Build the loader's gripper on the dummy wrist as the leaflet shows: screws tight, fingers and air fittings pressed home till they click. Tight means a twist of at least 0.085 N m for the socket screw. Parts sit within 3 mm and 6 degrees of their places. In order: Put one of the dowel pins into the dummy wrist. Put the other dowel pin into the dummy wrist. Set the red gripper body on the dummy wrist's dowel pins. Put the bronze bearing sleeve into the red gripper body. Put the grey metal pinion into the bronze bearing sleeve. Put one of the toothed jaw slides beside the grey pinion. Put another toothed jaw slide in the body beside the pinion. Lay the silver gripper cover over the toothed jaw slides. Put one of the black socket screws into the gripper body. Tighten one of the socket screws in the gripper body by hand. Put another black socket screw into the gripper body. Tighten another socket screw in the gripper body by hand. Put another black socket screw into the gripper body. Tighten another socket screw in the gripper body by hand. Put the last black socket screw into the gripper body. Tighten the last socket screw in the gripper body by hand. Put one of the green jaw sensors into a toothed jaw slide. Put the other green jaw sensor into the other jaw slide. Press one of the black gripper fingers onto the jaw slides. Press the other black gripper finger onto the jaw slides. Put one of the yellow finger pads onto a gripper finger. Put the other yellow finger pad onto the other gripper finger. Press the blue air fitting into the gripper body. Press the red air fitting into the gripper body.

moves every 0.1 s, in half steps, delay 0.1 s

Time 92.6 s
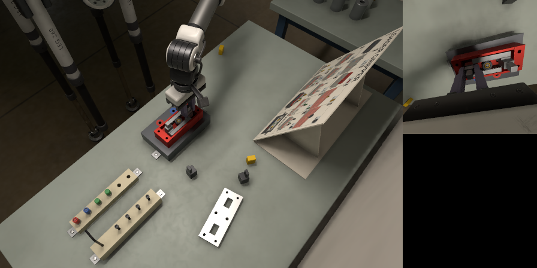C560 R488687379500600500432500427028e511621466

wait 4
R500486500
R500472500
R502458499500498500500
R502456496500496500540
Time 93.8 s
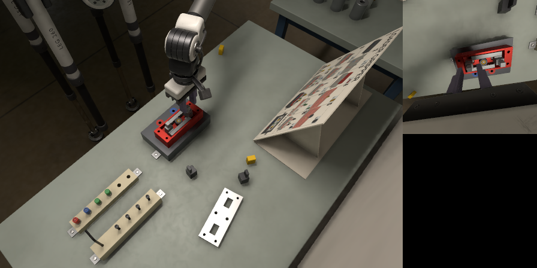C560 R489677377500600500438500422045e511615463

R523516430500450500527
R527522415500440500500
R531524406502436499500
R532526403499434498500
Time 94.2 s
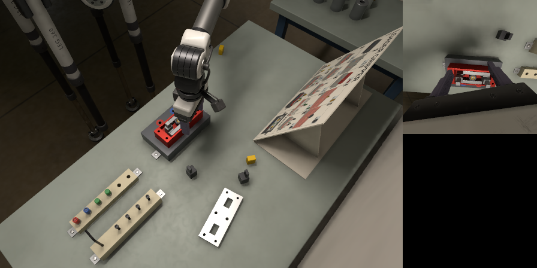C560 R493680362499600500469500405079e511616447

R531524401499432498500
R532526403499432498500
R532524403499432498500
R532526403498432497500
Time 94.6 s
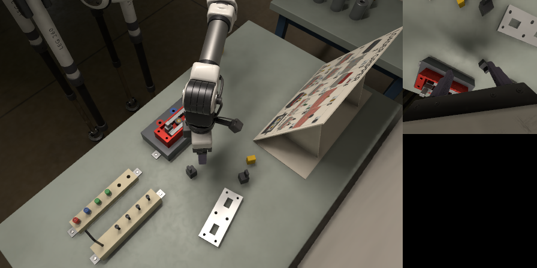C560 R499684344499600501510501401079e509618433

R532524403498432497500
R532524403499432498500
R531524406499434498500
R529522409499438498500
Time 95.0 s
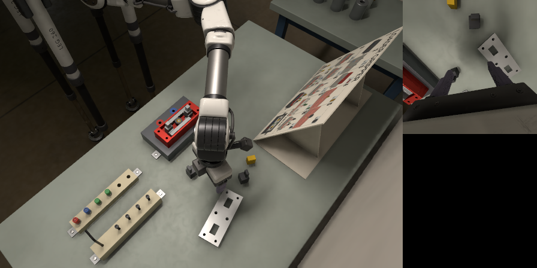C560 R505689325499600501555501416079e503623414

R524518422498448497500
R519514436498458497500
R517512455498468497500
R512508469497478499500
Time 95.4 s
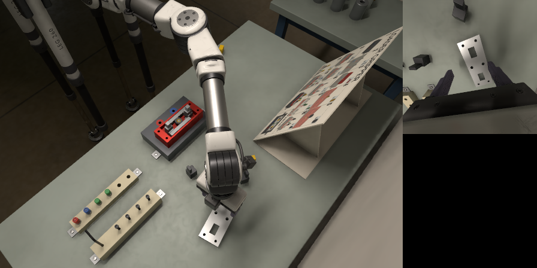C560 R510693308500600501583501445079e489629394

R507504484
hold
R500500500499500498500
R500500500
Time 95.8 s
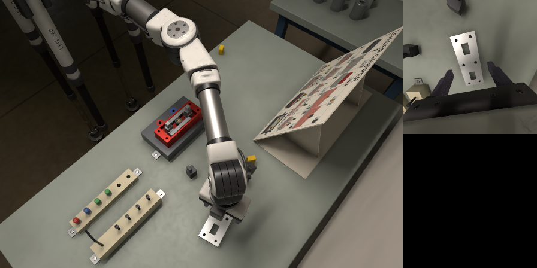C560 R511694305499600500587501451079e487630392

hold
hold
hold
R500514500
R499528498
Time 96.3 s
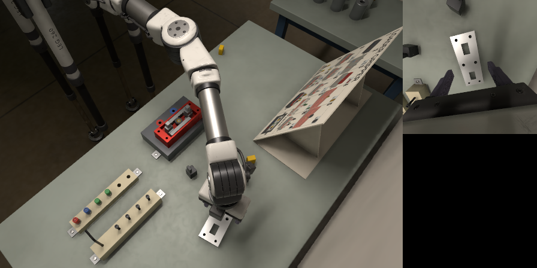C560 R511694305500600500587500451079e487630392

R496542498
R496544498
R497540499
R500530500
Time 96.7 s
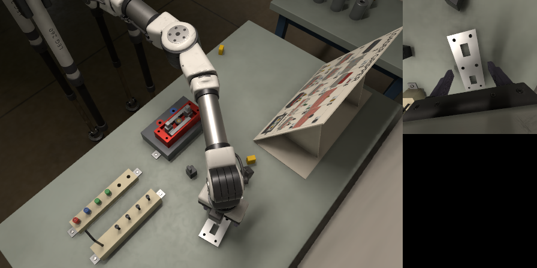C560 R511702304500600500587500451079e487634391

R500518500
hold
hold
R500498500500500500460
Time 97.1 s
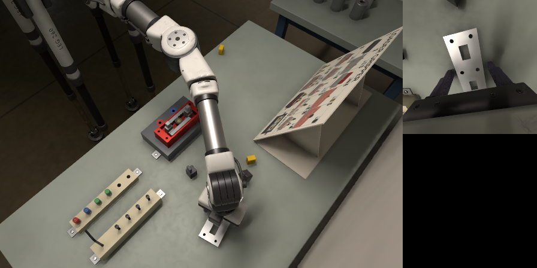C560 R511705304500600500587500451079e486635391

R500498500500500500460
R500500500500500500460
R500500500500500500460
R500500500500500500460
R500500500500500500490
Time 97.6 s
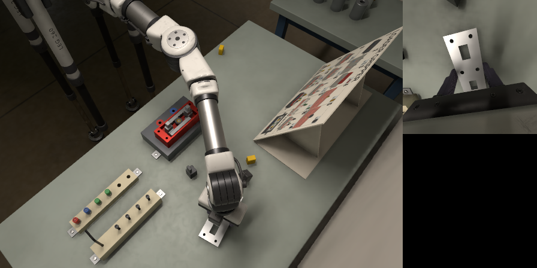C560 R511705304500600500587500451058e486635391

R500500500500500500490
R500500500500500500490
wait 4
R500486500
R500470500
R497456507
R493450516
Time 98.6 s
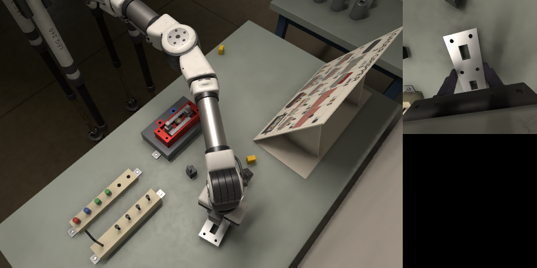C560 R510701305500600500587500451058e487633392

R490454525500502500500
R483460537501504502500
R473468559501506502500
R467468579501508502500
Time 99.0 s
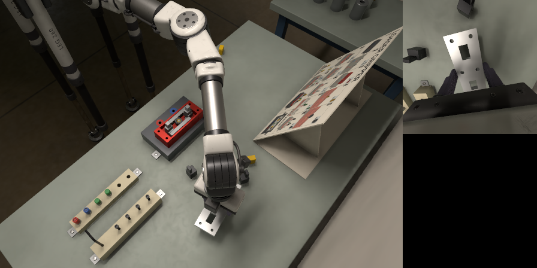C560 R507692312500600500586500448058e495626401

R461466592501508502500
R457464597501510502500
R455464598501510502500
R455462598501510502500
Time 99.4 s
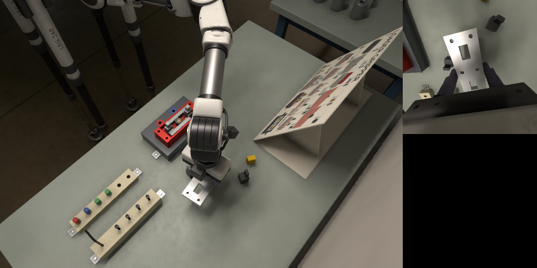C560 R500687329500600500583499444058e503620416

R455462598501510502500
R455464598501510502500
R455464598501510502500
R457464597501508502500
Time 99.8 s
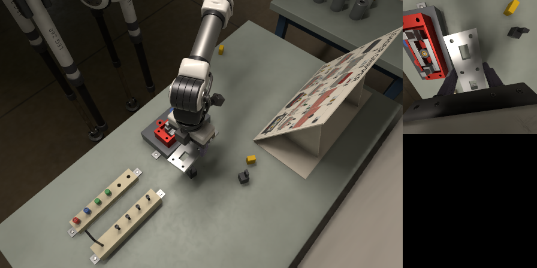C560 R490679351500600500578499437058e509612439

R460466588501508502500
R466470578501508502500
R471478560501506502500
R479486546501504502500
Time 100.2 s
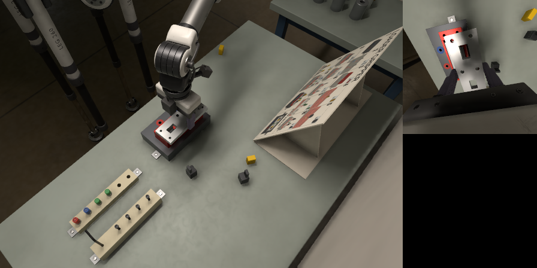C560 R483673367500600500575500433058e509607453

R486496530
R491506520500502500500
R495516510500502500500
R496522505
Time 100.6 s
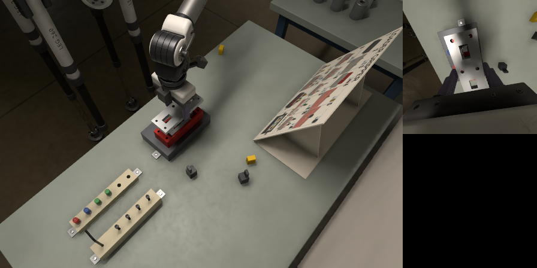C560 R481674372500600500574500432058e509607457

hold
R500506500
R500498500
hold
hold
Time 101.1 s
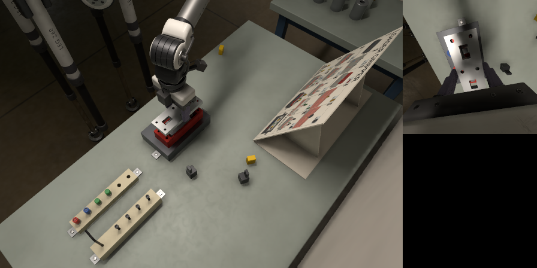C560 R481676372500600500573500432058e509608457

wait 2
R500500500
R501506497500502500500
R501510497
R501510497
R500510500
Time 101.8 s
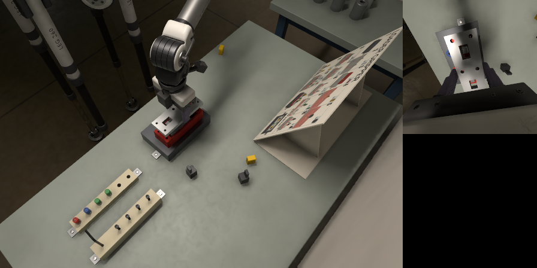C560 R481678371500600500573500431058e510609456

R500510500
R500512500
R500510500
R500510500
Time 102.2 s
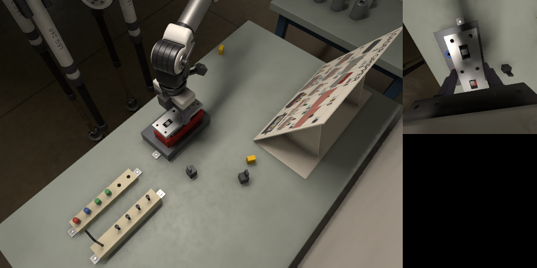C560 R481680371500600500573500431058e510610456

R500510500
R498508501
R499504503
R499502503
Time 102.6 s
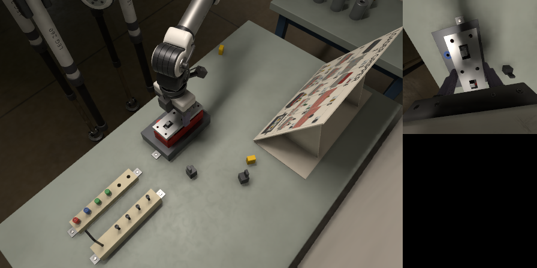C560 R481682371500600500573500431058e510610456

R499502503
hold
hold
R497504502
hold
